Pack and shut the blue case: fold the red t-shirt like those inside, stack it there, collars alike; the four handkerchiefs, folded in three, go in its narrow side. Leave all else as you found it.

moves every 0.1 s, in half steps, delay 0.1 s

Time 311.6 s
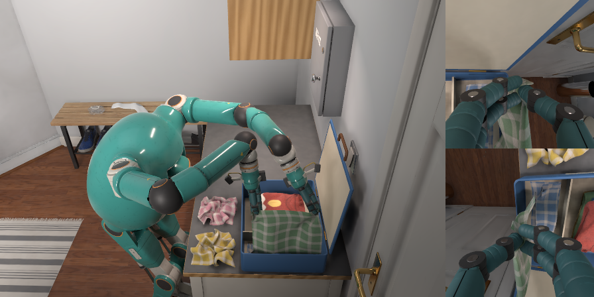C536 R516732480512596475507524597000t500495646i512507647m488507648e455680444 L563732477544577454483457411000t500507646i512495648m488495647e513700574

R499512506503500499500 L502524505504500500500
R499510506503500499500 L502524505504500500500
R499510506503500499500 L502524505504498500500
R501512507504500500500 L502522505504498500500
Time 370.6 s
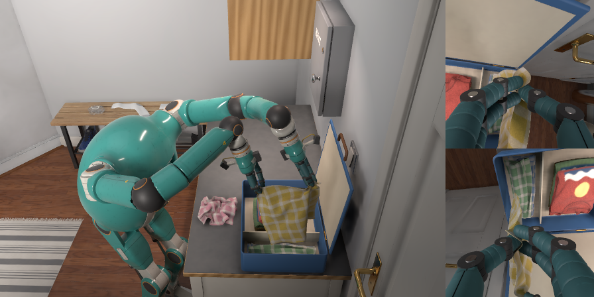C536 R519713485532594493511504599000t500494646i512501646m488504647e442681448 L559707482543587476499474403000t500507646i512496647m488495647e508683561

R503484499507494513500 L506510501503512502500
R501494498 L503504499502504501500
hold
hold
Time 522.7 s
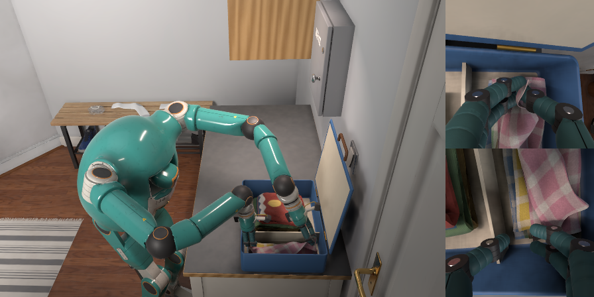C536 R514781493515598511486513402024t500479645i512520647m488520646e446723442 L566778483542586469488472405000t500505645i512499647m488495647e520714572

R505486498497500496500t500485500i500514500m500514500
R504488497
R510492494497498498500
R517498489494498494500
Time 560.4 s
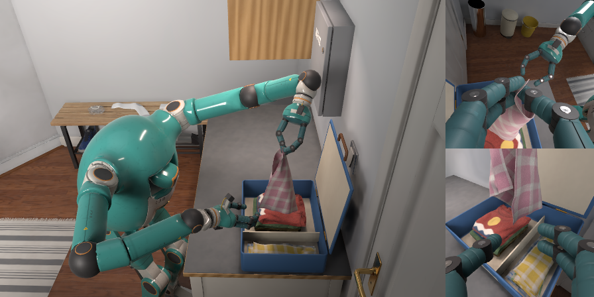C536 R510738482573543553559499419043t500469646i512530647m488530647e401710418 L542690503461567437408477532000t500504646i512498646m488493648e520687588

hold
R500498500
hold
hold
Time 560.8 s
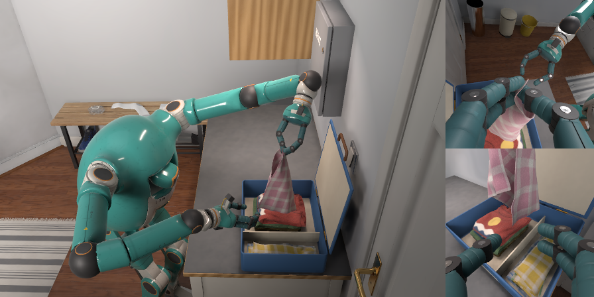C536 R510738482573543553559500419043t500469646i512530647m488530647e401711418 L542690503461568438408477532000t500504646i512498646m488493648e520687587

hold
hold
hold
hold
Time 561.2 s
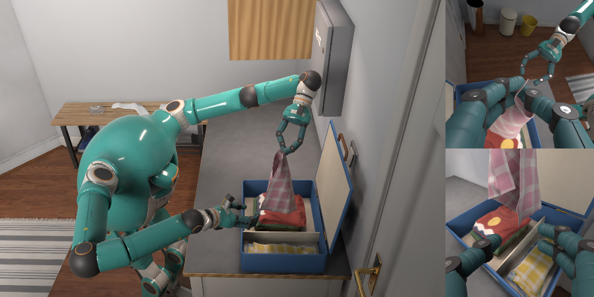C536 R510738482573543553559500419043t500469646i512530647m488530647e401711418 L542690503461568438408477532000t500504646i512498646m488493648e520687587

hold
hold
hold
hold
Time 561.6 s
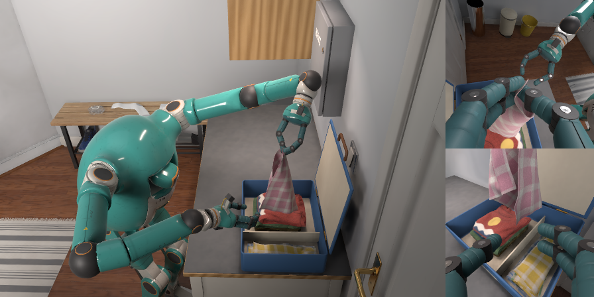C536 R510738482573543553559500419043t500469646i512530647m488530647e401711418 L542690503461568438408477532000t500504646i512498646m488493648e520687587

hold
hold
hold
hold
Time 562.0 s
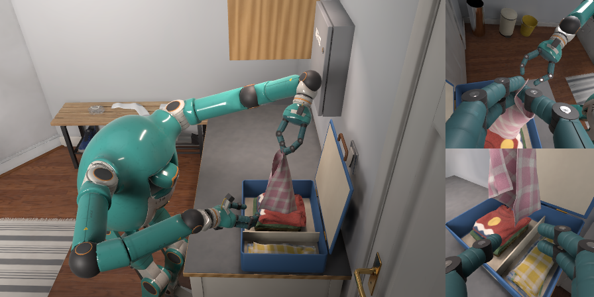C536 R510738482573543553559500419043t500469646i512530647m488530647e401711418 L542690503461568438408477532000t500504646i512498646m488493648e520687587

hold
hold
hold
hold
hold
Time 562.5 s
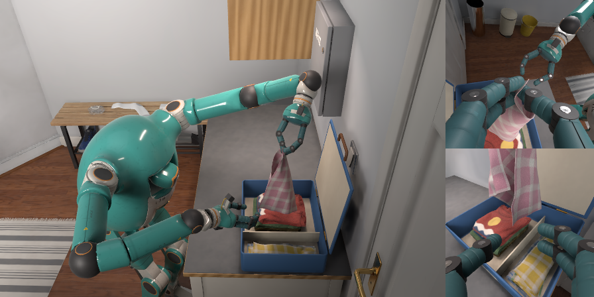C536 R510738482573543553559500419043t500469646i512530647m488530647e401711418 L542690503461568438408477532000t500504646i512498646m488493648e520687587

hold
hold
hold
hold
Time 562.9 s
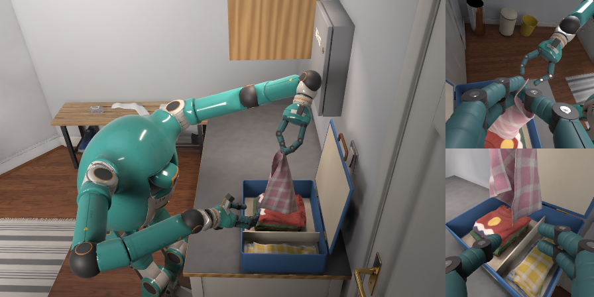C536 R510738482573543553559500419043t500469646i512530647m488530647e401711418 L542690503461568438408477532000t500504646i512498646m488493648e520687587

hold
hold
hold
hold
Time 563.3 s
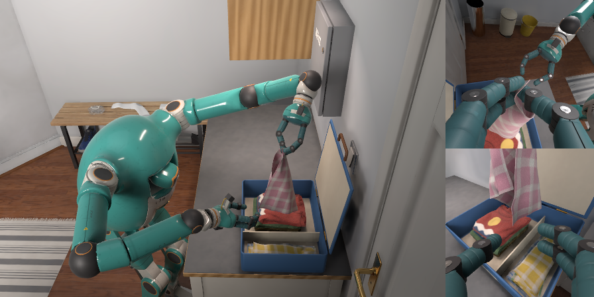C536 R510738482573543553559500419043t500469646i512530647m488530647e401711418 L542690503461568438408477532000t500504646i512498646m488493648e520687587

hold
hold
hold
hold
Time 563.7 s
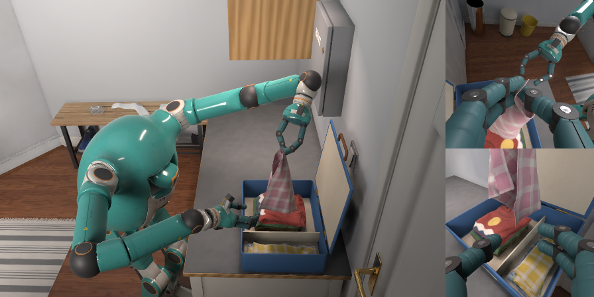C536 R510738482573543553559500419043t500469646i512530647m488530647e401711418 L542690503461568438408477532000t500504646i512498646m488493648e520687587

hold
hold
hold
hold
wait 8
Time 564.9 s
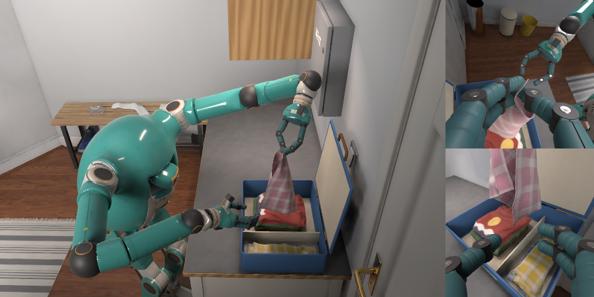C536 R510738482573543553559500419043t500469646i512530647m488530647e401711418 L542690503461568438408477532000t500504646i512498646m488493648e520687587

hold
hold
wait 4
R499498502490496494500t500503500i500497500m500497500
R497498501478492486500t500504499i500496499m500497499
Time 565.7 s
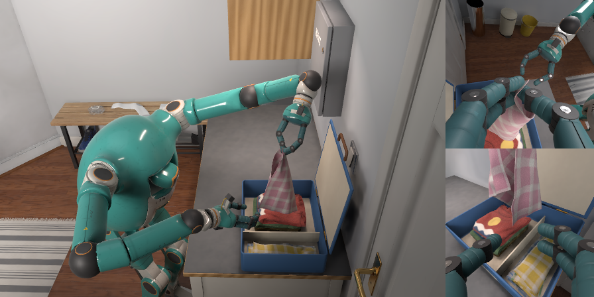C536 R510738482573543553559499419043t500469646i512530647m488530647e401711418 L542690503461568438408477532000t500504646i512498646m488493648e520687587

R497498501473490483500t500502500i500498500m500498500
R496498503471492482500
R496496503471492482500
R496496503473490483500
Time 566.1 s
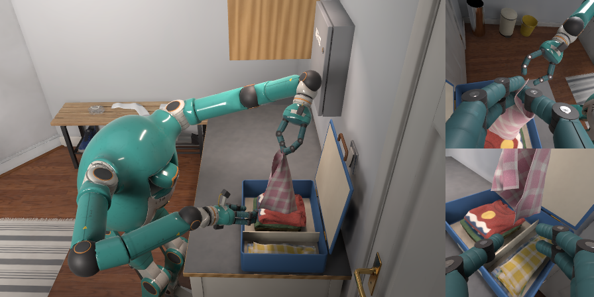C536 R510738482575544549563475426039t500472646i512527647m488527647e400710418 L542690503461568438408477532000t500504646i512498646m488493648e520687587

R496498503472490484500
R496498503472492484500
R497496501472492484500
R497498501472490484500
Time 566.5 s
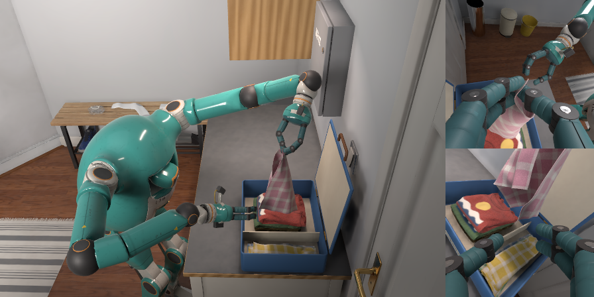C536 R509737483577544545563453438039t500472646i512527647m488527647e400709418 L542690503461568438408477532000t500504646i512498646m488493648e520687587

R496498503472490484500e500492500
R496498503472492484500
R496498503472492484500
R497492501472490484500 L499494502
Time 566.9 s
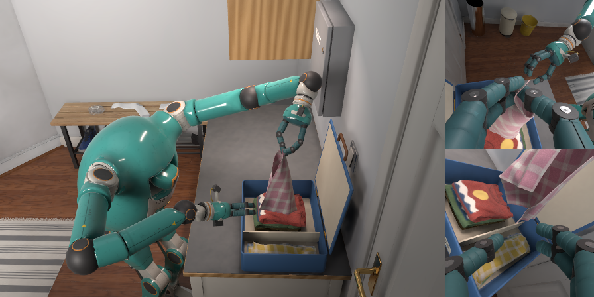C536 R509737483580545541560435454039t500472646i512527647m488527647e400708418 L542691503461568438408477532000t500504646i512498646m488493648e520688587

R496498503471490486500
R496498503471492486500
R498500503471492486500
R500500504469492485500
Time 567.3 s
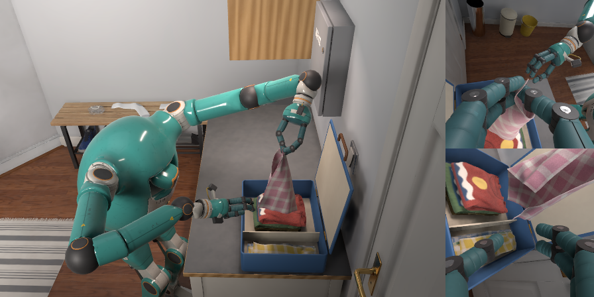C536 R508736483582544537555421474039t500472646i512527647m488527647e400707418 L542690503461568438408477532000t500504646i512498646m488493648e520688587

R499500506468492487500
R499500506468492487500
R499500506468492487500
R500500504468492487500e510492506
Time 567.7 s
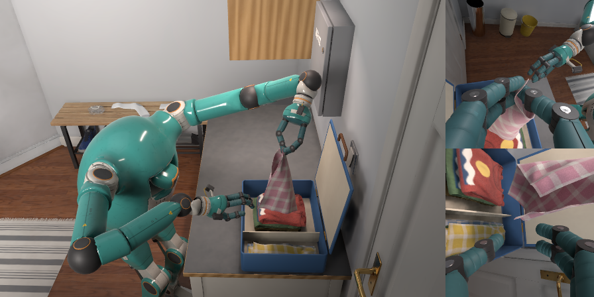C536 R508736484584544532547412497039t500472646i512527647m488527647e401707418 L542690503461568438408477532000t500504646i512498646m488493648e520688587

R500500504470492488500
R499500506469494490500
R499504506467494489500
R502498505467492489500
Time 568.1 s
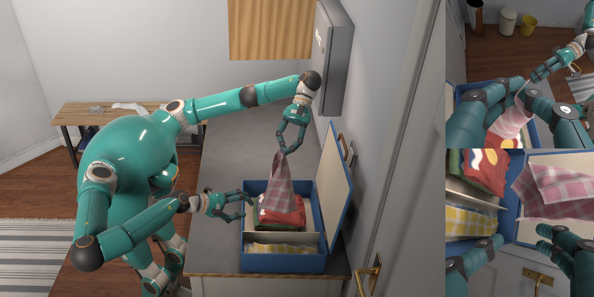C536 R508736485586544526539410521039t500472646i512527647m488527647e403706419 L542691503461568438408477532000t500504646i512498646m488493648e520687587

R499500506469492490500
R499500506466492490500
R499500506466492490500
R499500506466494490500
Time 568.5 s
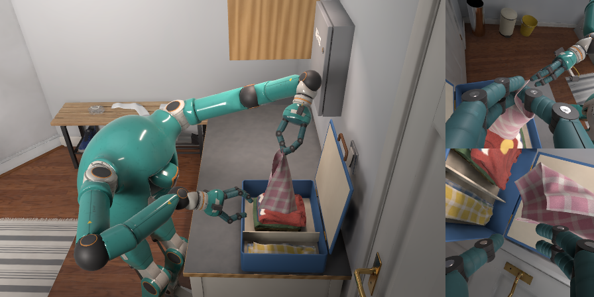C536 R508736486588543521530416544039t500472646i512527647m488527647e405705420 L542690503461568438408477532000t500504646i512498646m488493648e520687587

R500502504468494491500
R502500505468494491500
R502500508468494491500
R502502508468494491500
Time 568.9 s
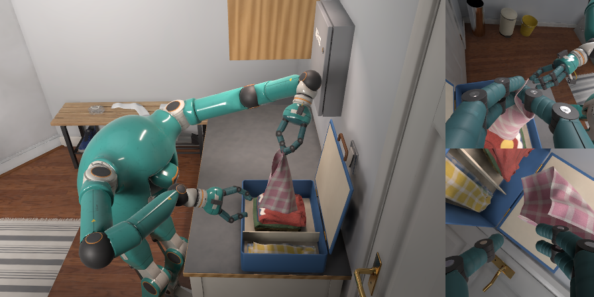C536 R508736487590541515522427565039t500472646i512527647m488527647e409705421 L542690503461568438408477532000t500504646i512498646m488493648e520687587

R504502509466494490500e525490509
R504502509466496490500e526492507
R504502509468496491500
R504502509469496494500
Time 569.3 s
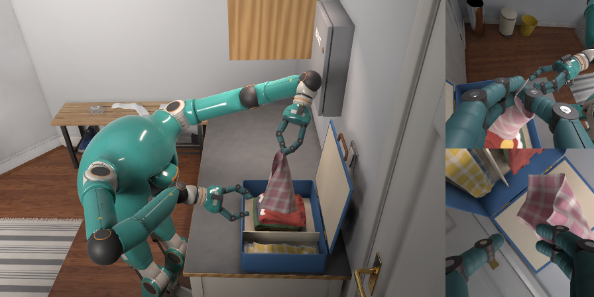C536 R509736489592538509515444582039t500472646i512527647m488527647e414704422 L542690503461568438408477532000t500504646i512498646m488493648e520687587

R504504509469496494500
R505502512467496493500
R506502510467496493500
R504502509467496493500
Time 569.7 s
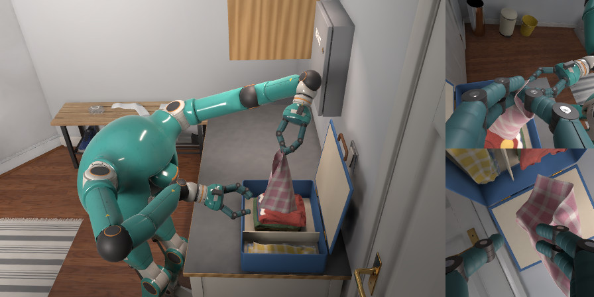C536 R510736491594535503510465593039t500472646i512527647m488527647e419703424 L542690503461568438408477532000t500504646i512498646m488493648e520687587

R504504509466498495500
R504502509466498495500
R504502509466498495500
R504502509471498495500e526488515
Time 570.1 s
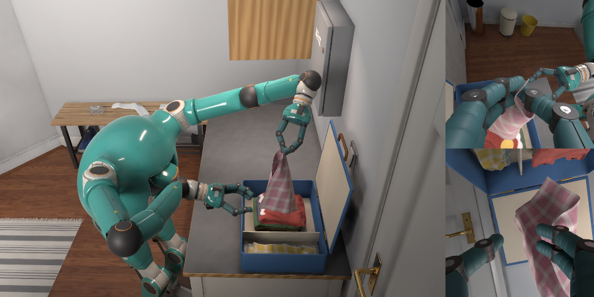C536 R511737493595531497507489599039t500472646i512527647m488527647e426702428 L542690503461568438408477532000t500504646i512498646m488493648e520687587

R503502504483498497500
R502500501494500499500
hold
hold
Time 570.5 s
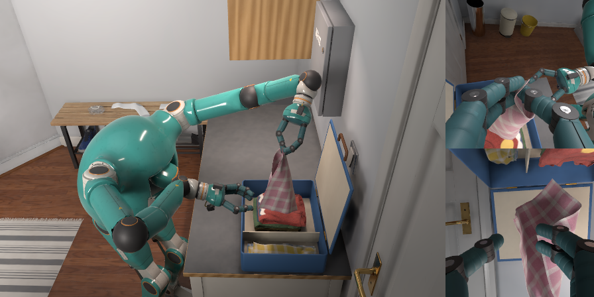C536 R511737494596529494506500600039t500472646i512527647m488527647e429701430 L542690503461568438408477532000t500504646i512498646m488493648e520687587

hold
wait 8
R512504500
R522508498
R526510498
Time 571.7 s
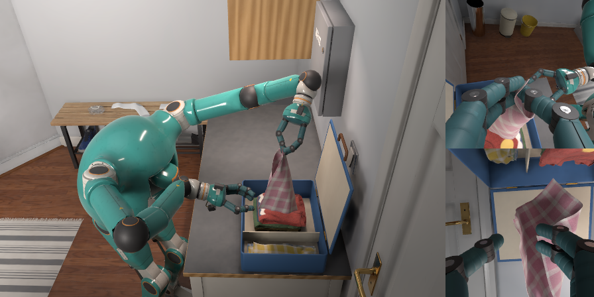C536 R513737494596529494506500600039t500472646i512527647m488527647e430701430 L542690503461568438408477532000t500504646i512498646m488493648e520687587

R526508498
R526508498
R526508498
R528508499
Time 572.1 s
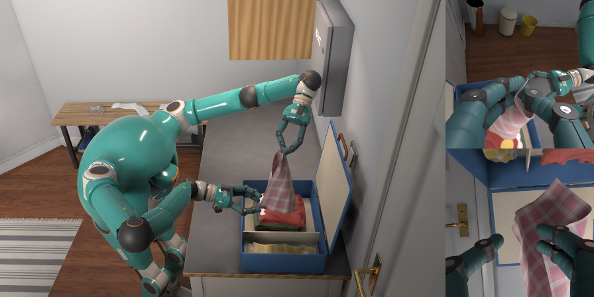C536 R518739493595529494506500600039t500472646i512527647m488527647e432703431 L542690503461568438408477532000t500504646i512498646m488493648e520687587

R525508500
R514504499
hold
hold
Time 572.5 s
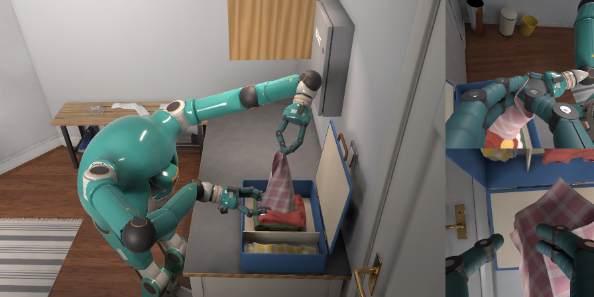C536 R523741493595529494506500600039t500472646i512527647m488527647e434705432 L542690503461568438408477532000t500504646i512498646m488493648e520687587

R501500498t500505500i500495500m500496500
R505500496i500494500m500495500
R505500496t500505500i500494500m500495500
R505500496t500505500i500494500m500495500
Rt500505500i500494500m500495500
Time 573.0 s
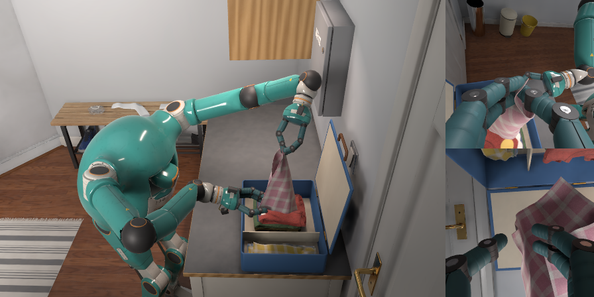C536 R523741492595529494506500600028t500477646i512522647m488523647e434705432 L542690503461568438408477532000t500504646i512498646m488493648e520687587

Rt500505500i500494500m500495500
Rt500505500i500494500m500495500
Rt500505500i500494500m500495500
Rt500505500i500494500m500495500
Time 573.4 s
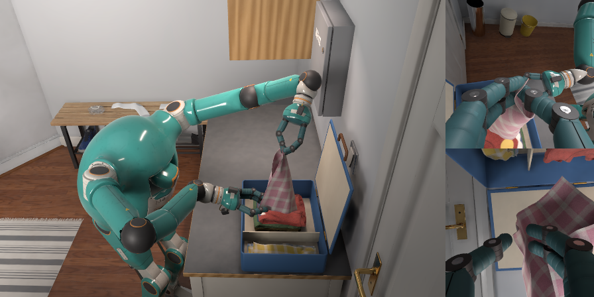C536 R524741492595529494506500600016t500483646i512515647m488517647e434705432 L542690503461568438408477532000t500504646i512498646m488493648e520687587

Rt500505500i500494500m500495500
Rt500505500i500494500m500495500
Rt500505500i500494500m500495500
Rt500505500m500495500
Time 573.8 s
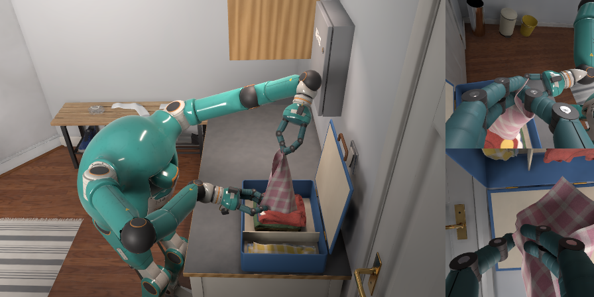C536 R524741492595529494506500600004t500489646i512508647m488511647e434705432 L542690503461568438408477532000t500504646i512498646m488493648e520687587

Rt500505500m500495500
Rt500505500i500494500m500495500
Rt500505500m500494500
Rt500506500m500494500
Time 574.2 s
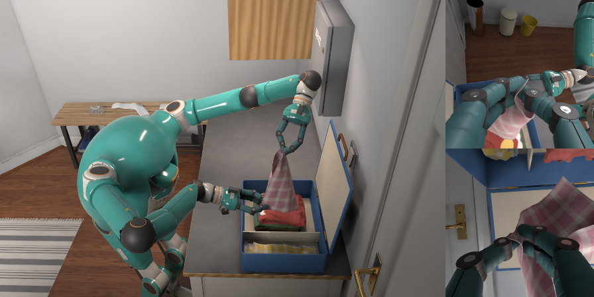C536 R524741492595529494506500600000t500493646i512505648m488506647e434705432 L542690503461568438408477532000t500504646i512498646m488493648e520687587

Rt500505497i500494497m500496498
Rt500512494i500489495m500491496
Rt500518490i500485492m500486493
Rt500519490i500484492m500485493
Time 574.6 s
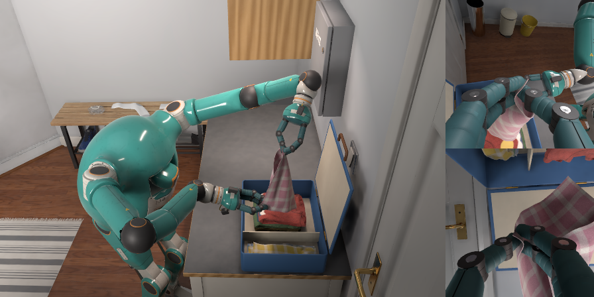C536 R524741492595529494506500600000t500494647i512503648m488505647e434705432 L542690503461568438408477532000t500504646i512498646m488493648e520687587

hold
hold
Ri500486493
hold
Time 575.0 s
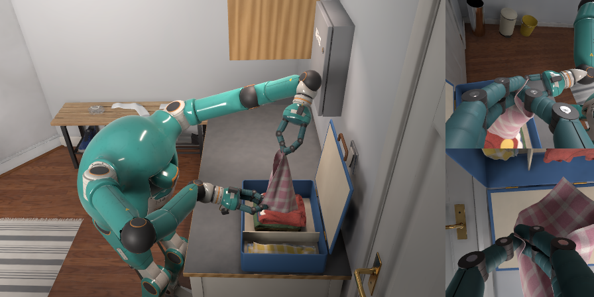C536 R524741492595529494506500600000t500495646i512502648m488504647e434705432 L542690503461568438408477532000t500504646i512498646m488493648e520687587

hold
hold
hold
hold
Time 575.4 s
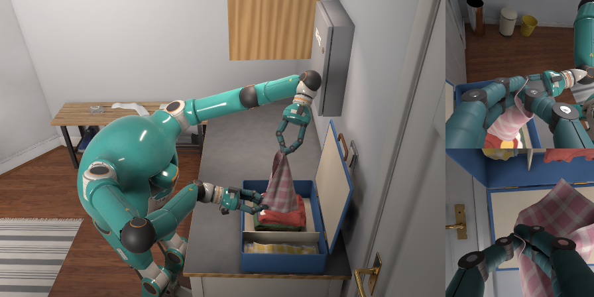C536 R524741492595529494506500600000t500495646i512502648m488504647e434705432 L542690503461568438408477532000t500504646i512498646m488493648e520687587

hold
hold
hold
hold
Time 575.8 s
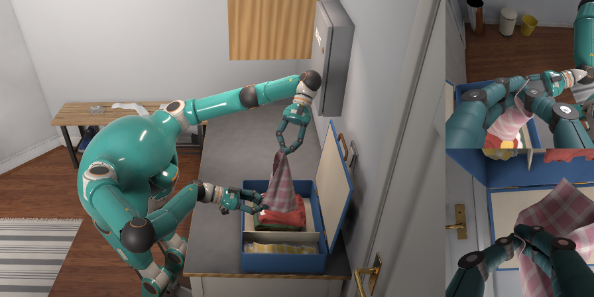C536 R524741492595529494506500600000t500495646i512502648m488504647e434705432 L542690503461568438408477532000t500504646i512498646m488493648e520687587

hold
hold
hold
hold
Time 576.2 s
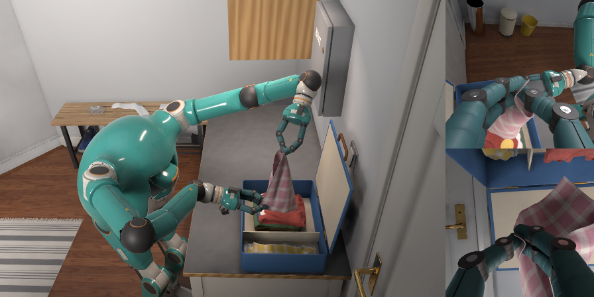C536 R524741492595529494506500600000t500495646i512502648m488504647e434705432 L542690503461568438408477532000t500504646i512498646m488493648e520687587

hold
hold
hold
hold
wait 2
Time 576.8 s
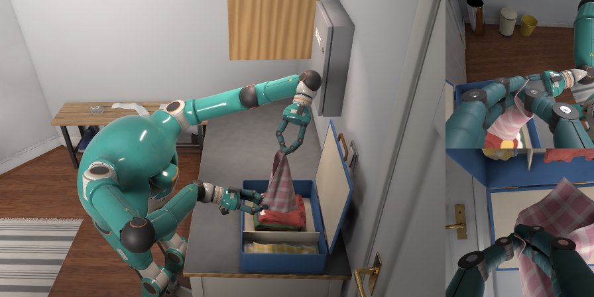C536 R524741492595529494506500600000t500495646i512502648m488504647e434705432 L542690503461568438408477532000t500504646i512498646m488493648e520687587

hold
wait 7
R494486494499500513500 L514502499504496493500
R487472490501500528500 L527504497510492487500
R484462491502500533500e475418504 L532506495511492483500
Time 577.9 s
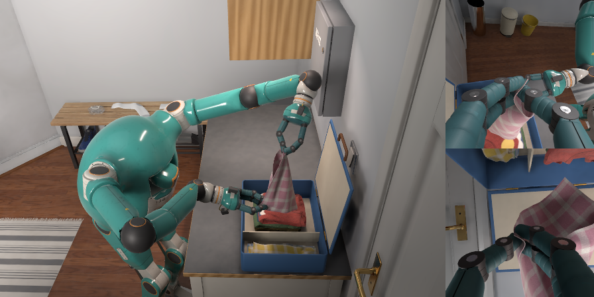C536 R523740492594533494506500600000t500495646i512502648m488504647e433702432 L543691503463569438407478531000t500504646i512498646m488493648e519687586

R484464491502500533500 L532508495511492483500
R485464490502500533500 L534508496511492483500
R484466491502500533500 L533508493511490483500
R487466495502500533500 L529512489512490482500
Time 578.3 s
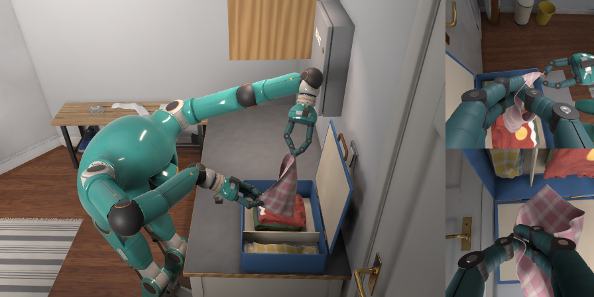C536 R520733489584554495506500600000t500495646i512502647m488504647e428687433 L550692502475578442404487524000t500504646i512498646m488492648e516682580

R491464500501500535500 L526516482514490478500
R492464502503500536500 L525520480514488478500
R492464502503500536500 L528520479514488478500
R492466502501500535500 L527522481514488478500
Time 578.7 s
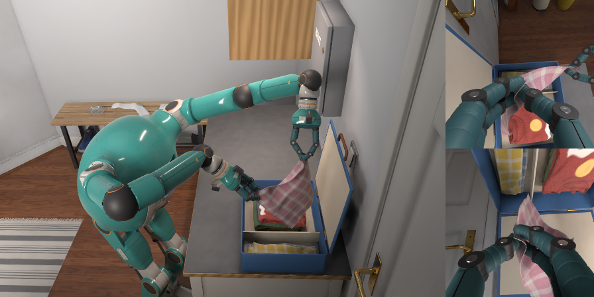C536 R517725489568573496506500600000t500495646i512502647m488504647e426677437 L557696499491586449401499515000t500504646i512498646m488492648e513680575

R494466503501500535500 L523518479513488477500
R497470505502502533500 L518524480513488477500
R501472507502502533500 L513528480510488478500
R502474508500500532500e535482544 L511530481509490480500
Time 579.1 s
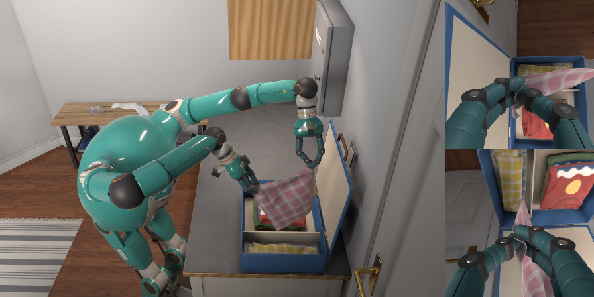C536 R515718490547588497506500600000t500495646i512501647m488504647e431673443 L562701495510590458401514508000t500503646i512498646m488492648e511679571

R503476511501500530500 L511528481508490482500
R503474511501500530500 L507526479507490479500
R502476508502500529500 L506524481506492481500
R502486505501500519500 L506518490504494489500
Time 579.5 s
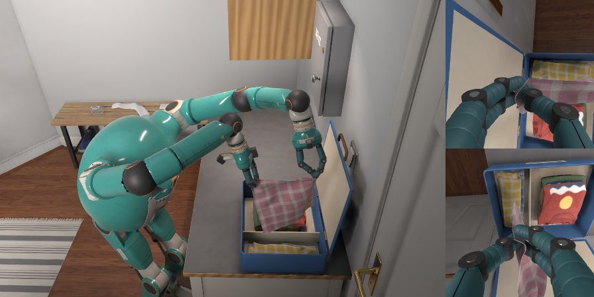C536 R515713492525597499506500600000t500495646i512501647m488504647e439670453 L564707491526590465404529502000t500503646i512498646m488492648e512681571

hold
L500500500
hold
hold
